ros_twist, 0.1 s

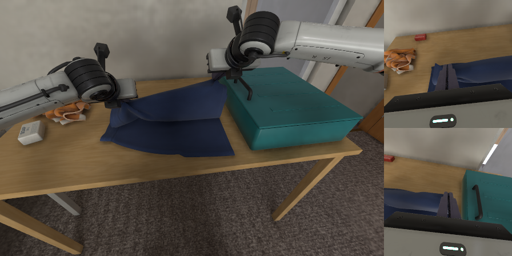R 646 -236 955, 78 -5 -62, -7 -100 -1, 4. L 682 91 891, 79 -3 -62, -3 -100 1, 3. Base. Head -14 41. Camera 152 -21 1179, 73 -19 -66, -25 -97 0

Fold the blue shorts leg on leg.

right_twist: {linear: {x: -0.079, y: 0.018, z: -0.047}, angular: {x: 0.01, y: -0.08, z: 0.02}}
right_gripper: {position: 0.001}
left_twist: {linear: {x: -0.029, y: 0.007, z: -0.033}, angular: {x: -0.05, y: -0.08, z: -0.11}}
left_gripper: {position: 0.000}
cmd_vel: {linear: {x: 0.000, y: 0.000}, angular: {z: 0.00}}
head: {pan: 0.00, tilt: 0.00}
